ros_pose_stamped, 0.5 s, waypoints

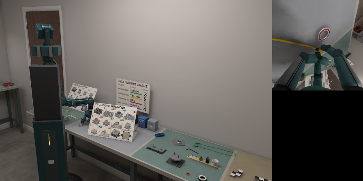R 164 -261 888, 26 54 -80, 34 73 60, 17, tips 0 22 125, 16 9 157, -8 4 151. Base. Camera -1897 -431 1805, 95 -16 -28, -16 -99 3
pose: {position: {x: 0.1645, y: -0.2609, z: 0.8880}, orientation: {x: 0.206, y: 0.926, z: 0.308, w: 0.070}}
gripper: {position: 0.0166}
thumb: {thumb_x: 0.0000, thumb_y: 0.0221, thumb_z: 0.1246}
index: {index_x: 0.0162, index_y: 0.0094, index_z: 0.1572}
middle: {middle_x: -0.0078, middle_y: 0.0045, middle_z: 0.1514}
base: {forward: 0.0000, left: 0.0000, turn_left: 0.000}

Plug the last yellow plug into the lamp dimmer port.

pose: {position: {x: 0.1982, y: -0.2540, z: 0.9278}, orientation: {x: 0.347, y: 0.870, z: 0.320, w: 0.140}}
gripper: {position: 0.0018}
thumb: {thumb_x: 0.0000, thumb_y: 0.0216, thumb_z: 0.1245}
index: {index_x: 0.0077, index_y: 0.0046, index_z: 0.1538}
middle: {middle_x: -0.0021, middle_y: 0.0011, middle_z: 0.1478}
